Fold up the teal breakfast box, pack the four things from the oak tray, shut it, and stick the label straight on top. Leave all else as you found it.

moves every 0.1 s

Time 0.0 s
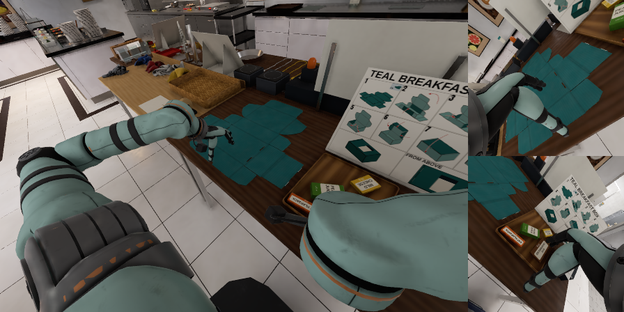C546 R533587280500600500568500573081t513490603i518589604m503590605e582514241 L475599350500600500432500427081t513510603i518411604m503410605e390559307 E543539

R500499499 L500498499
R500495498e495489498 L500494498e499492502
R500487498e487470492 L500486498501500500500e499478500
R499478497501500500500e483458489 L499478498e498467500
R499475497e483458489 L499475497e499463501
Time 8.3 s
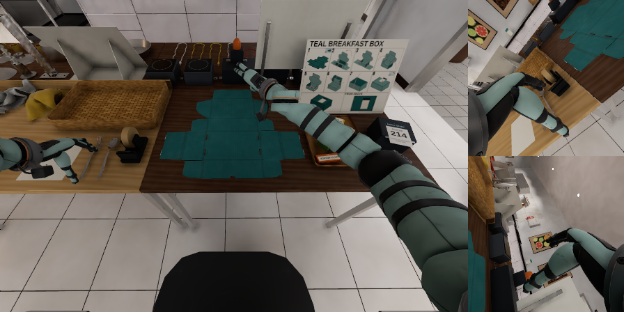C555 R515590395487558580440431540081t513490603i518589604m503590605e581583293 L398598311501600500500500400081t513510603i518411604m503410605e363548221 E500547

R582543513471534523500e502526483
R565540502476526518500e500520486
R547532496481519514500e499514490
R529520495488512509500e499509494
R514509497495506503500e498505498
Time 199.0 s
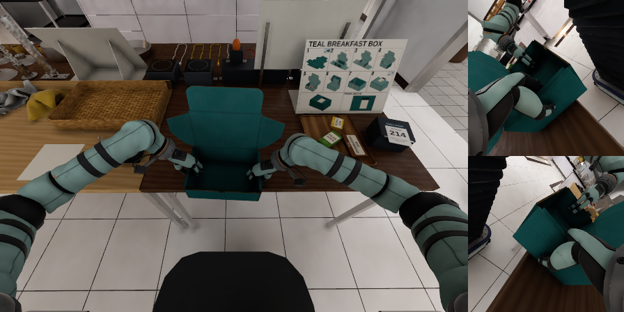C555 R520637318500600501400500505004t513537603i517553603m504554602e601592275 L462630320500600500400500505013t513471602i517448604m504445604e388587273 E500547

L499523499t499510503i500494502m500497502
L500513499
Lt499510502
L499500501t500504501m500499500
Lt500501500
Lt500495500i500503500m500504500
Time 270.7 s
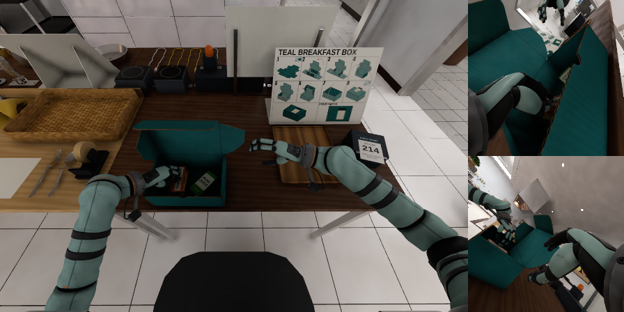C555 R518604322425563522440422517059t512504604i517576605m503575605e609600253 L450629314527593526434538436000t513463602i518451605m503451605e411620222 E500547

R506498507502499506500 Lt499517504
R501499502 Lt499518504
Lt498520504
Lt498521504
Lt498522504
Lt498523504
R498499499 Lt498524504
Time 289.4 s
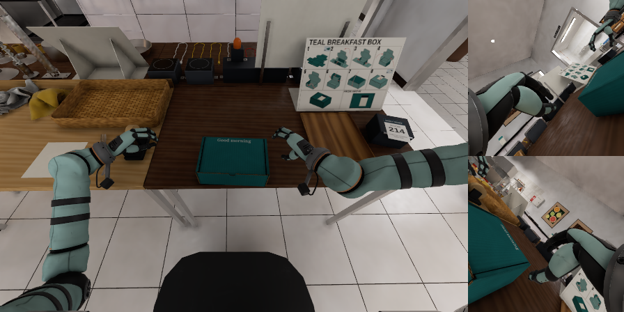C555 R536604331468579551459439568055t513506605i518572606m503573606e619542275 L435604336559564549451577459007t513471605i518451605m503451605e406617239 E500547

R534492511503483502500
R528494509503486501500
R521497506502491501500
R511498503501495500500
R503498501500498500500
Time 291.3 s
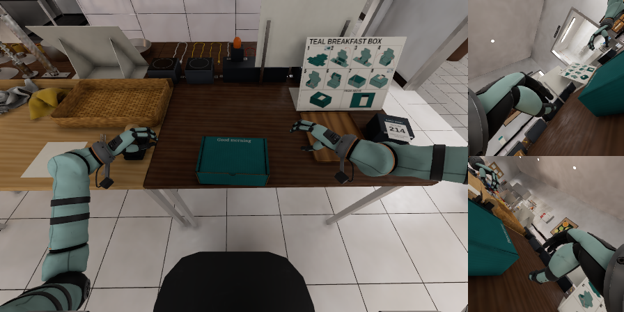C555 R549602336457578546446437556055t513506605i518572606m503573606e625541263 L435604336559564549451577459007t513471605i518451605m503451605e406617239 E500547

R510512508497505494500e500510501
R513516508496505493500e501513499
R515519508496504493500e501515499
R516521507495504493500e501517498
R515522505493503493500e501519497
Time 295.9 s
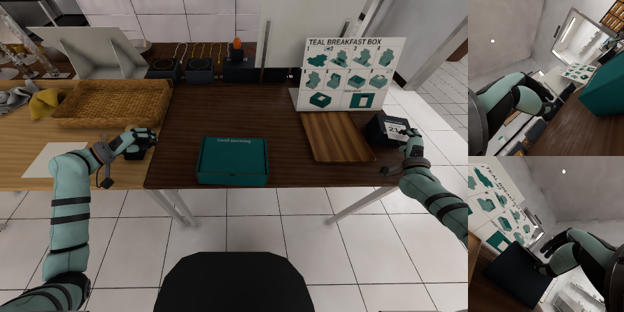C555 R655622354526547584514412545021t513522604i518556605m503555605e621587246 L435604336559564549451577459004t513469604i518452605m503452605e406617239 E500547

Rt500503500i500496500m500495500
Rt500503500i500496500m500495500
Rt500503500i500495500m500495500
Rt500503500i500495500m500495500
Rt500503500i500495500m500495500
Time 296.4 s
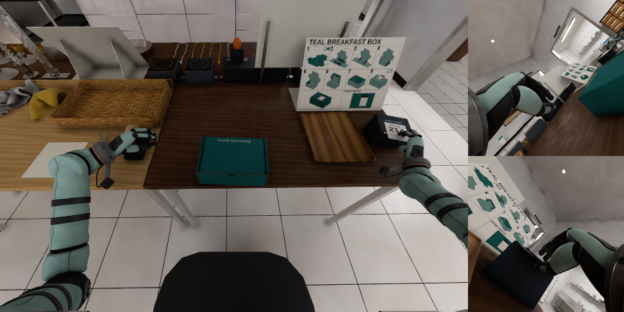C555 R655622354526547584514412545010t513526604i518550605m503547605e621587246 L435604336559564549451577459005t513469605i518452605m503452605e406617239 E500547

Rt500503500i500495500m500495500
Rt500503500i500495500m500495500
Rt500504500i500495500
Ri500495500
Rt499500500i500498499
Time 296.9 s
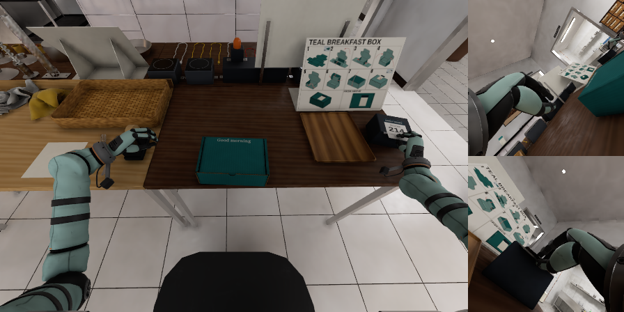C555 R655622354526547584514412545001t513530604i518543606m503543606e621587246 L435604336559564549451577459005t513469605i518452605m503452605e406617239 E500547

Rt501511496i499492496m501495497
Rt503524489i498485492m501490494
Rt504531483i498481489m501488493
Rm500488493
Rm500487492
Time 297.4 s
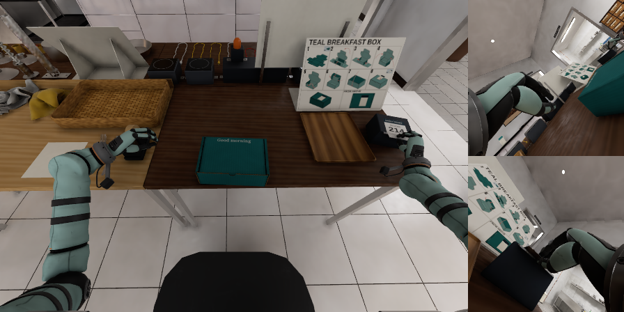C555 R655622355527547584514412545000t513533603i517541604m504542605e621587247 L435604336559564549451577459005t513469605i518452605m503452605e406617239 E500547

hold
hold
hold
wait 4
R499498498500500500500
R499490497502500499500
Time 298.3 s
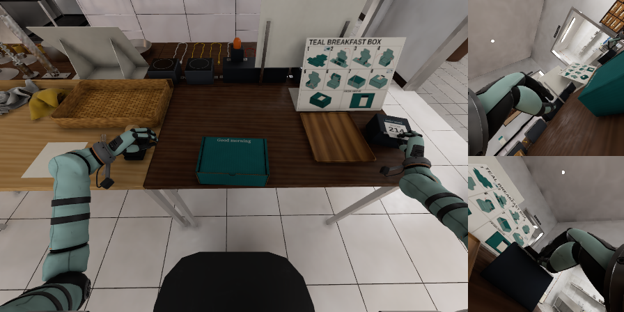C555 R655621354527546585513411544000t513533603i517541604m504542605e621587246 L435604336559564549451577459005t513469605i518452605m503452605e406617239 E500547

R498481495505500499500
R496473488508500498500
R494469482509500497500
R491471471508500498500
R486474461508500498500e512487461
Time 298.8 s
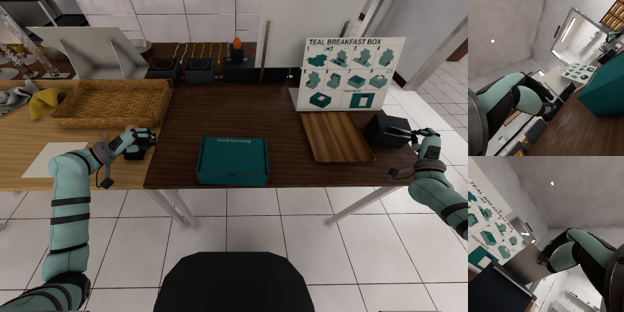C555 R652607344528534590510406532000t513535603i517541604m504541605e625584235 L435604336559564549451577459005t513469605i518452605m503452605e406617239 E500547

R478477459508499498500
R469481465507498498500
R459487478505498498500
R451494490503498499500t504526486i498481489
R447498496502497499500
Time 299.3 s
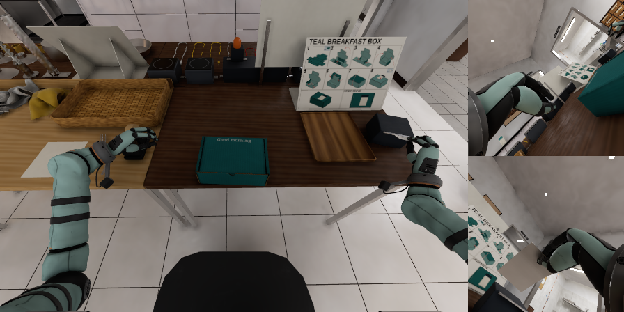C555 R631601332527526593507403525000t513535603i518541604m504541605e626582219 L435604336559564549451577459005t513469605i518452605m503452605e406617240 E500547

R446499497502496500500e490518496
R446498497502496500500e489519498
R446498496e486521499
R445499496501497499500e484523500
R446498497501496500500
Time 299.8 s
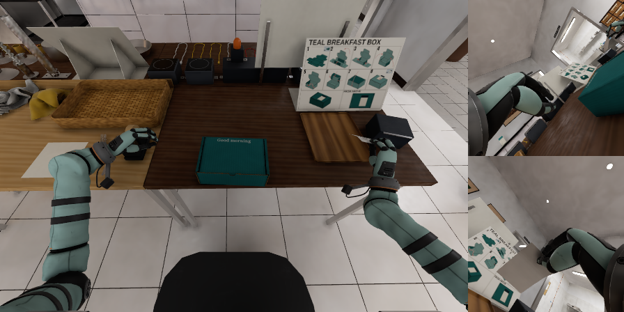C555 R602601331523524594506403523000t514535603i518541604m504541605e619594217 L435604336559564549451577459005t513469605i518452605m503452605e406617240 E500547

R446499497501496500500
R445499497501496500500
R445499497502496500500
R446498497502496499500 L501498499500501501500
R446498496 L508498501499503504500
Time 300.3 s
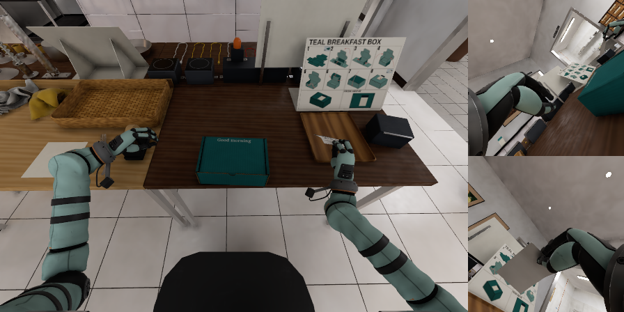C555 R573601330518521596504402521000t514535603i518541604m504541605e606608219 L436604336559565548449576459005t513469605i518452605m503452605e406617240 E500547

R446498496501497500500e471522509 L516499504497505507500
R446499497501496500500e471519511 L523498507495507510500
R446499497501496500500e469518511 L529498508494509512500
R446499497501496500500 L531498509493510514500
R447499497501496500500 L531498509493510514500e496484534
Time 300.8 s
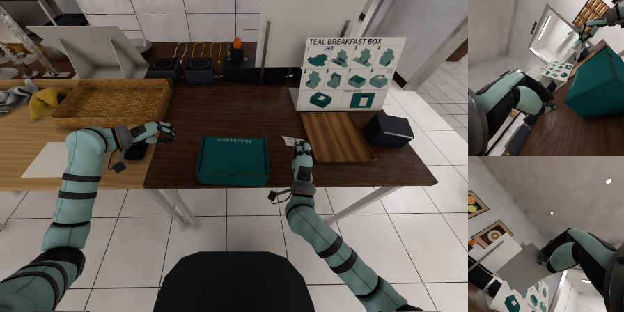C555 R544601328513520597503402520000t514535603i518541604m504541605e588619224 L450605340549581531428558462005t513469605i518452605m503452605e402612251 E500547

R446499497501496500500 L531497508494510514500e500484536
R446499496501496500500 L532497508494509513500
R447499496 L532498508493509513500
R447498496501497500500 L533497508493510514500
R447498496501496499500 L532498508494510514500
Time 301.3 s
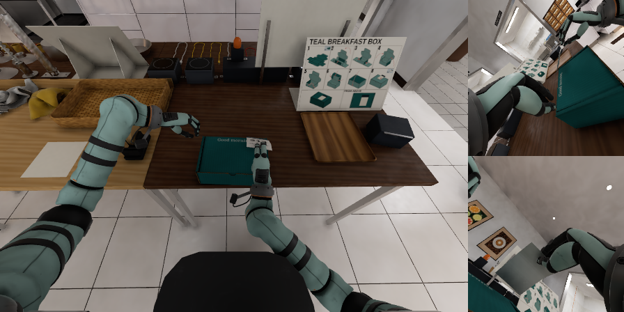C555 R514601327508518598502402518000t514535603i518541604m504541605e567625229 L467605344530594513410533471005t513469605i518452605m503452605e404601272 E500547

R450499496501496499500e469501513 L531498508494509513500
R459499497501497500500e474499512 L526498506495507510500
R470499498e480499509 L519498504497506507500
R484498498500498500500 L511497501499503504500
R495498498
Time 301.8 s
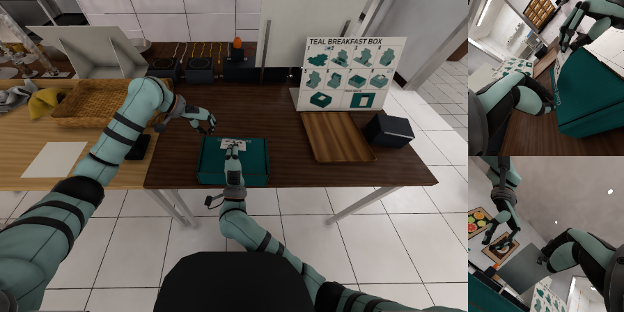C555 R498601326505517598501401517000t514535603i518541604m504541605e554625233 L477605347517599504404517479005t513469605i518452605m503452605e411592285 E500547

Rt503525486m501487492 L501498499500500500500
hold
hold
L500498499
hold
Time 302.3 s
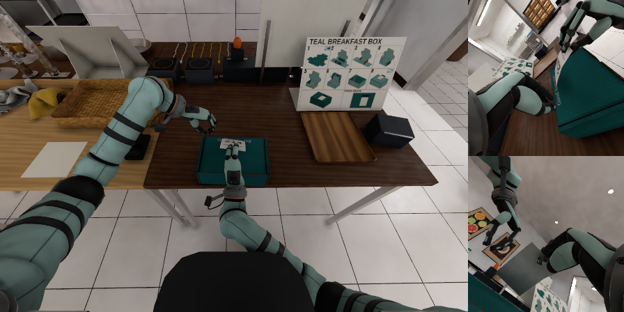C555 R498601326505517598501401517000t513534603i518541604m503540605e554625233 L477605347517598503404517479005t513469605i518452605m503452605e411592285 E500547

R502499499
hold
hold
hold
R500500500500499497500
R500502500500497494500
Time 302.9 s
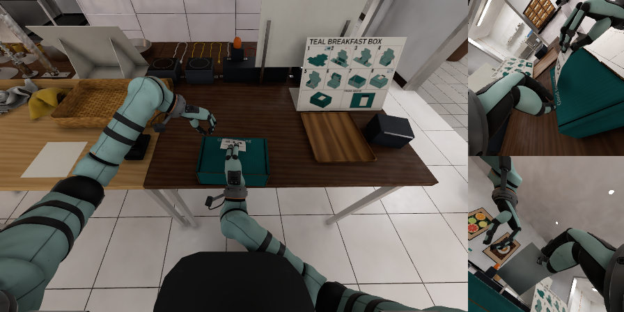C555 R498601326504517598499402517000t513534603i518541604m503540605e555625233 L477605347517598503404517479005t513469605i518452605m503452605e411592285 E500547

R501504500500497494500
R501505500500497494500
R500507500499498496500
R500510499498499499500
R500510497497500500500
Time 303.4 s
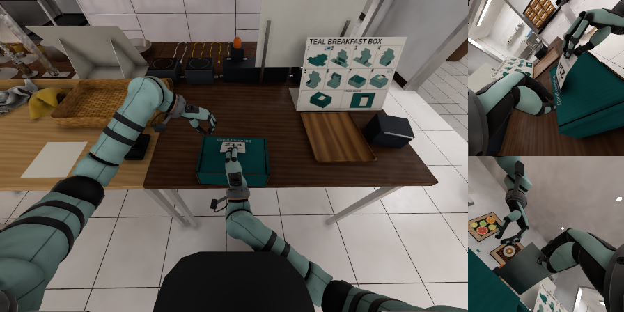C555 R497605326501519598490402519000t513534603i518541604m503540605e559625234 L477605347517598503404517479005t513469605i518452605m503452605e411592285 E500547

R500509495496500500500
R500509495495500500500
R501509495495500500500
R501508496495500500500
R500506497495500500500 L503500499
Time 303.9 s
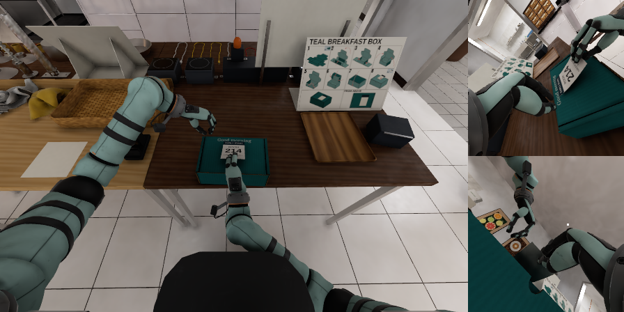C555 R497611324502527596490404527000t513534603i518541604m503540605e558625230 L477605347517598503404517479005t513469605i518452605m503452605e411592285 E500547

R500504498495500501500 L514505499
R501502498495500500500 L527511498
R501502498495500500500 L540515497e529510503
R502502498495500500500 L547515496e534510503
R501502498495500500500e500500498 L542512496e530507503
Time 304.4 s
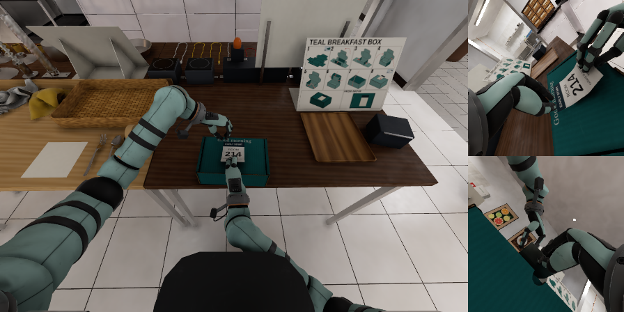C555 R497614324501536593490407536000t513534603i518541604m503540605e556625226 L492612346517599503404517479005t513469605i518452605m503452605e422596287 E500547

R501502497495500500500e501501501 L532507497501500500500
R500500498 L517503498
hold
L500498499
hold
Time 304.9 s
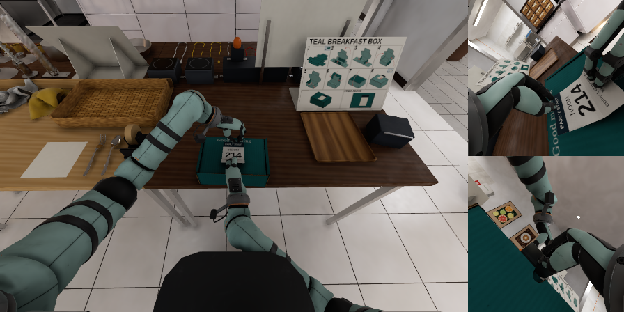C555 R497615323501540591490409540000t513534603i518541604m503540605e556625226 L501614345517598504404517479005t513469605i518452605m503452605e428597287 E500547

hold
hold
L500503495
L500508492
L499509494
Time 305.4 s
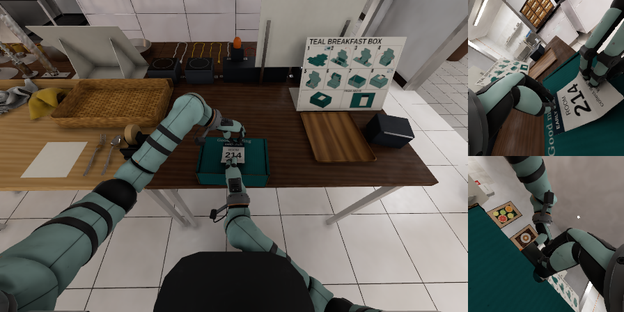C555 R497615323501540591490409540000t513534603i518541604m503540605e556625226 L501616344517598504404517479005t513469605i518452605m503452605e427598286 E500547

L500508497
Rt502525487
L501505499
hold
hold
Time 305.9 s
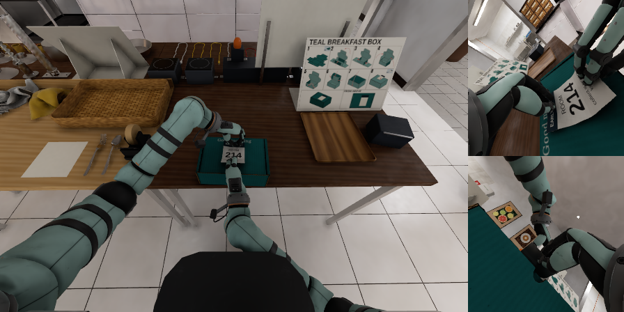C555 R497615324501540592490409540000t513534603i518541604m503540605e556625227 L501618344517598504404517479003t512468604i518452605m503452605e427599286 E500547

Rt501513494i499490495m501494496 Lt501502501
R501497500t500501500i500499500m500500501 Lt501503501
R501496500t500499500i500501500m500501500
R500497501t500499500i499502500m500502500
R501497501t500498499i500502499m500502499 Lt501504501
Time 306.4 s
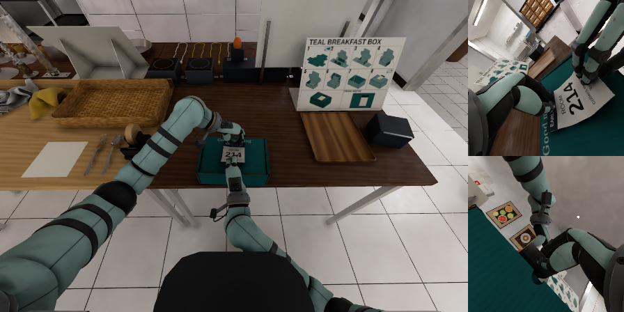C555 R497614324501540592490409540000t513532603i518543605m503542605e556625227 L501618344517598504404517479003t512468604i518452605m503452605e427599286 E500547

R501497501t500498500i500503500m500503500
Rt500493501i500508500m500510500
Rt499491502
Rt499490501 Lt501505502
Rt498492501
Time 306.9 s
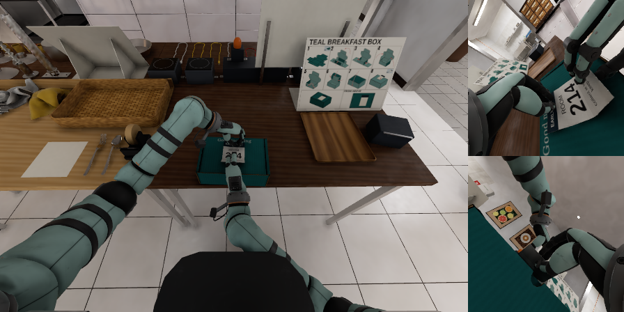C555 R497614324501540592490409540014t514525604i518551605m503551605e556625227 L501618344517598504404517479003t512468604i518452605m503452605e427599286 E500547

R501499498t498494501i500501501
R501499498
R501499497 Lt502506501
R501499497t498500500
R501498497
